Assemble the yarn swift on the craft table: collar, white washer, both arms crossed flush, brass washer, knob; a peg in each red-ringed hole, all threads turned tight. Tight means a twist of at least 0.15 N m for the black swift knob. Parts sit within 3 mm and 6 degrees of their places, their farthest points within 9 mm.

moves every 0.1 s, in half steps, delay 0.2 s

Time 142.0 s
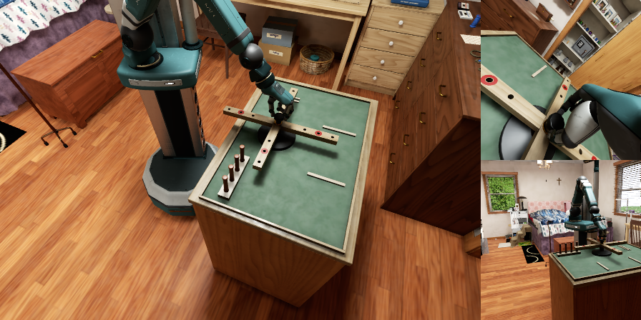C552 R530661430500600501589500454019t513523624i516569625m507545563e444550469

R496500493512520494500
R497502495511516494500
R497502495507512496500t510517496
hold
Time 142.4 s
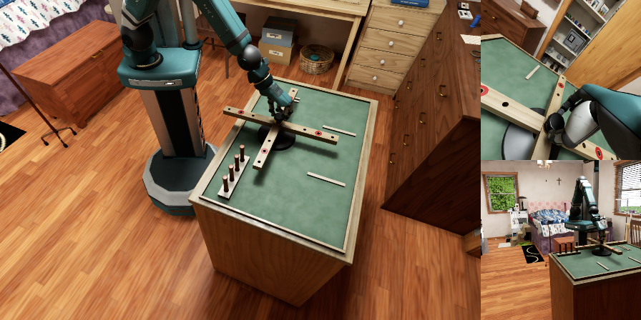C552 R530661429505600507583500444019t513523624i516569625m507545563e444549468

R498500496502504499500
hold
hold
R498500496502504499500
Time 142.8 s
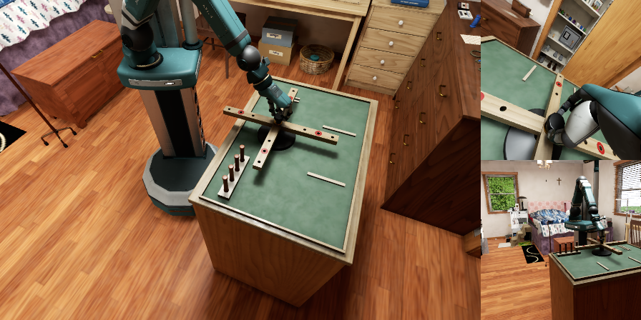C552 R530661429508599510580500440019t514523624i516569625m507545563e444549468

R496500497504510495500
R495500496508516494500
R495502494511520490500
R495502494512522489500
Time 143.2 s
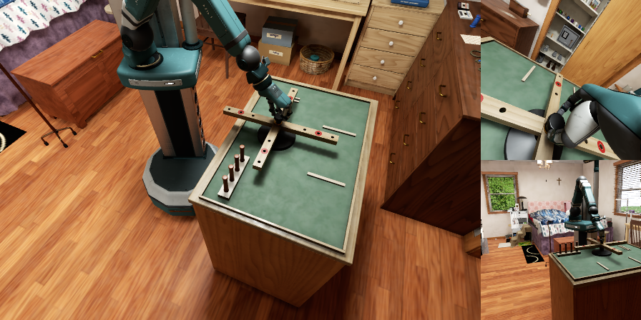C552 R530661429510599512577500437019t514523624i516569625m507545563e444549468

R495502494512520489500
R495502496509516491500
R495500496506512495500
hold
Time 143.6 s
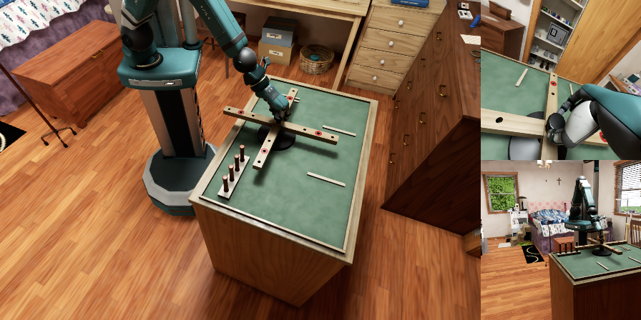C552 R530661429518597517569500428019t515523624i516569625m507545563e443549468

R498500496502504499500
hold
hold
R498500496503504496500
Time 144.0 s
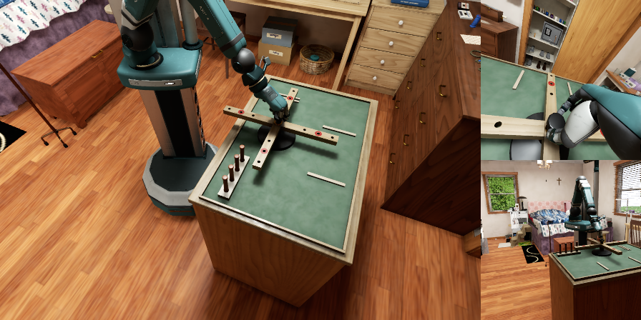C552 R530661429522596519565500424019t516523624i516569625m507545563e443549468

R496500497506510495500
R496500497509516491500
R494502497511520486500
R494502497511522483500
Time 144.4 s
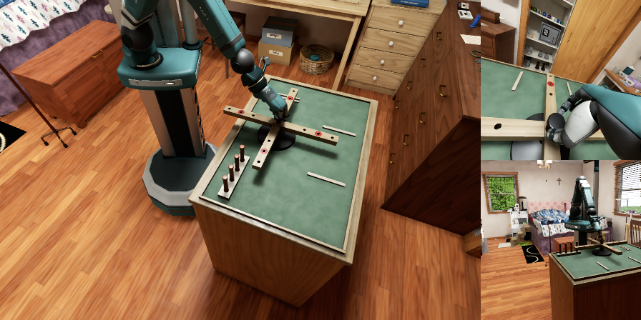C552 R530661429525595520562500422019t516523624i516569625m507545563e443549468

R494502497511520483500
R495502496509516486500
R495502496507512492500
R496500497504506495500
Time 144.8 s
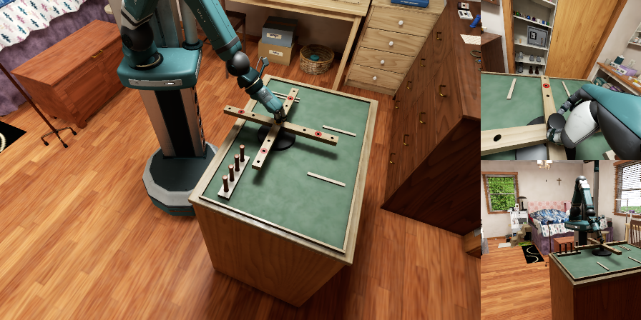C552 R530661429538590522552499415019t516523624i516569625m507545563e442549468

hold
R498500496
hold
Rt506512497i500489497
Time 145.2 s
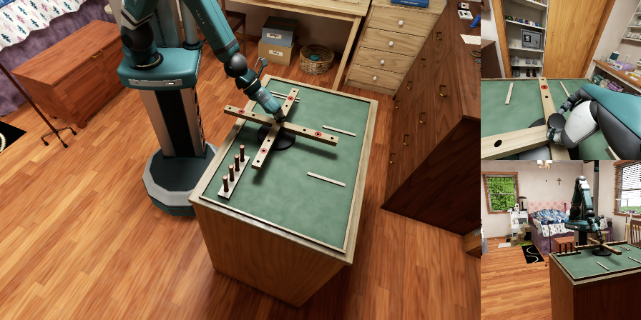C552 R530661429542588523548499412019t516523624i516570625m507545563e442549468

Rt502504499i500496499
Rt500499500i500501500
Rt500497500i500503500
Rt500495500i500505500
Rt500494500i500506500m500499505
Rt500496500m500498507
Rm500498507
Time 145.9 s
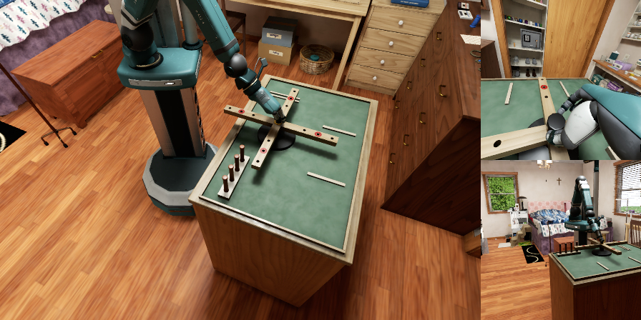C552 R530662429542588523548500412024t515520624i516573625m507545563e442549468

Rm500500506
Rm500500505
hold
hold
